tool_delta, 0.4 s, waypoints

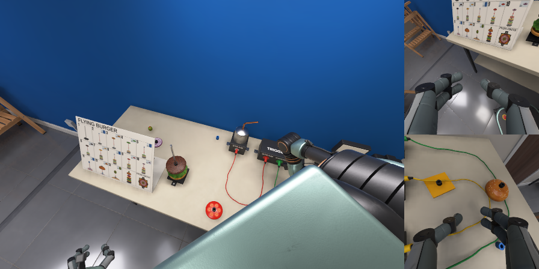R 440 737 274, 39 78 -50, -56 -23 -79, 32, tips 0 -25 146, 12 24 146, -12 24 147. L -343 653 38, -36 69 63, 93 27 24, 32, tips 0 25 146, 12 -24 147, -12 -24 147. Base. Head -30 52. Camera 1700, 0 79 62, 100 0 0

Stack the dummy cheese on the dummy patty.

R556439558532518458501t500500500i500500500m500500500 L500500500500500500501t500500500i500500500m500500500 B500500500
